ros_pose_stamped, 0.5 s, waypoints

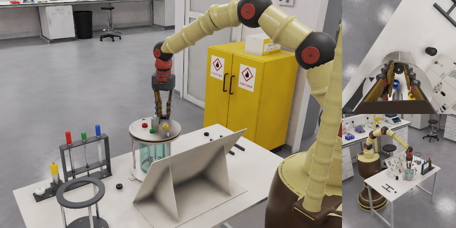R 690 205 232, 0 0 -100, -78 -63 0, 24. Base. Camera -375 920 810, 74 -53 -41, -58 -82 1
pose: {position: {x: 0.6896, y: 0.2047, z: 0.2322}, orientation: {x: -0.903, y: 0.430, z: 0.000, w: 0.000}}
gripper: {position: 0.0240}
base: {forward: 0.0000, left: 0.0000, turn_left: 0.000}

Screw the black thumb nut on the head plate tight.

pose: {position: {x: 0.6894, y: 0.2044, z: 0.2323}, orientation: {x: -0.903, y: 0.429, z: 0.001, w: -0.001}}
gripper: {position: 0.0361}
base: {forward: 0.0001, left: 0.0000, turn_left: 0.000}
